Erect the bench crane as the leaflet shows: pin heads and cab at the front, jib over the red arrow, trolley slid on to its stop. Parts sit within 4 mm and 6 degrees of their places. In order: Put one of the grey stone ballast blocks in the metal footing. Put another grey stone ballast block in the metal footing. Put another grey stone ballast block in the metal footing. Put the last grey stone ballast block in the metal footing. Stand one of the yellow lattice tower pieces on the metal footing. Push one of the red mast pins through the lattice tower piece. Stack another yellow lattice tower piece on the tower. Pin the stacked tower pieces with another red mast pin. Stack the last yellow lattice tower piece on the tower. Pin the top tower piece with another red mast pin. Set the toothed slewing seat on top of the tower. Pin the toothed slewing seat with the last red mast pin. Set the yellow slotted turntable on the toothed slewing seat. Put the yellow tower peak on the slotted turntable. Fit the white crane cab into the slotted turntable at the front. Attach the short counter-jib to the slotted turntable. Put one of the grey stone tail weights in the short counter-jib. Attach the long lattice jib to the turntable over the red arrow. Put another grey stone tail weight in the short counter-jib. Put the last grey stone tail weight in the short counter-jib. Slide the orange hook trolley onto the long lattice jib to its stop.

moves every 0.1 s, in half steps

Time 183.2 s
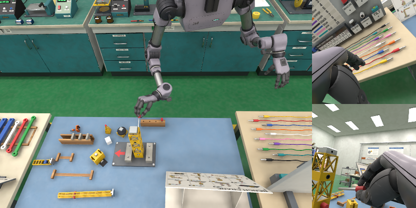C552 R468720399456551426431428492006t515536624i521558625m505556626r488543556l472540551e486705515 L665709450500600500477500597096t515512623i526395624m505394625r484394622l460398603e656698547

R491496463472502497500
R496498460482502497500t500513496i499493497
R498500467
R499500479
R500500492500500500500
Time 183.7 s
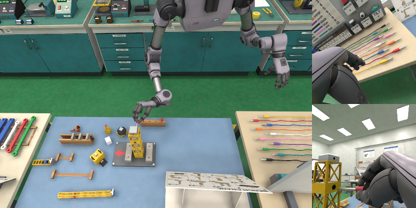C552 R467719391456541420430429502006t515535625i521557625m505556626r488543556l472540551e487706506 L665709450500600500477500597096t515512623i526395624m505394625r484394622l460398603e656699547

R500500500
hold
hold
R499500496496498499500
R498500491494498499500
R498500493494498499500
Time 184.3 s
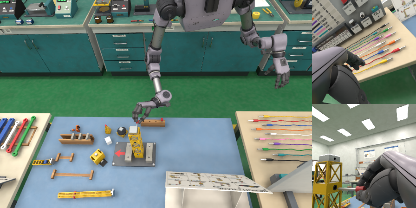C552 R467719390457540419429429503006t515535625i521557625m505556626r488543556l472540551e487706505 L665709450500600500477500597096t515512623i526395624m505394625r484394622l460398603e656698546

R499498496
R500500494
R501500490
R501500488
R501500490
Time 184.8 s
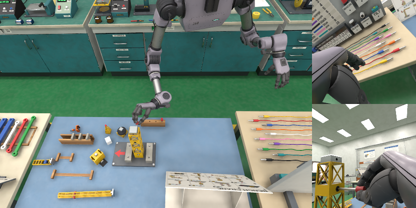C552 R467718388457539418429430504006t515535625i521557625m505556626r488543556l472540551e487706503 L665709450500600500477500597096t515512623i526395624m505394625r484394622l460398603e656698546

R499500489
R499498487
R499498487
R499500487
R499502487
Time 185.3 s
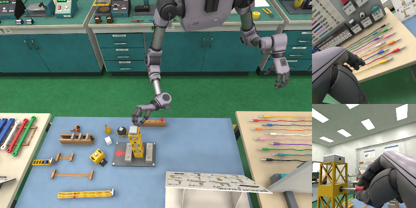C552 R467718385457539418429430504006t515535625i521557625m505556626r488543556l472540551e487706500 L665709450500600500477500597096t515512623i526395624m505394625r484394622l460398603e656698546

R501500488
R501498488
R499500487
R499500487
R499500487
